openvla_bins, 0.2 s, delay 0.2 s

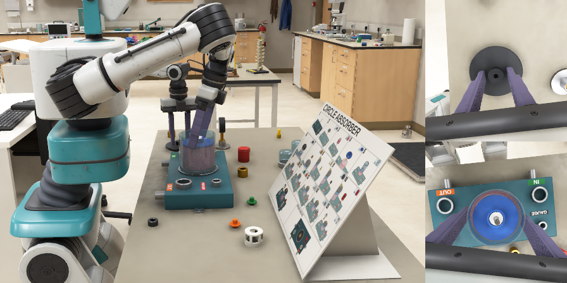R -44 -8 1293, -26 91 33, 22 -28 93, 106. L -121 -2 1666, 1 96 29, 96 -10 28, 45. Base. Camera 506, -1 -96 -29

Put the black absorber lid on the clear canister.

128 128 128 128 128 128 197 128 128 128 128 128 128 43 128 128 128
